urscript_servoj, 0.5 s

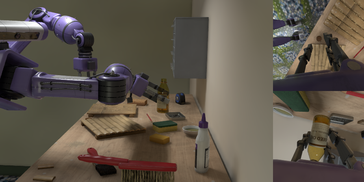R joints 99 72 -60 111 27 -89 90, 760 -254 124, 80 -37 -48, 44 89 4, 52. L joints 164 56 -113 114 -55 69 172, 483 -5 145, 0 0 -100, 99 13 0, 46. Torso joints 337. Camera -131 -1365 413, 55 82 -18, 83 -55 0
servoj([1.7267, 1.2513, -1.0498, 1.9375, 0.4693, -1.5464, 1.5662]) # right
rq_move(152) # right
servoj([2.8623, 0.9697, -1.9741, 1.9818, -0.9535, 1.2035, 3.0051]) # left
rq_move(164) # left
set_torso([0.337])

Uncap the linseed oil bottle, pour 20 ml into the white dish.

servoj([1.7320, 1.1908, -1.0090, 1.7347, 0.4918, -1.6228, 1.7569]) # right
rq_move(163) # right
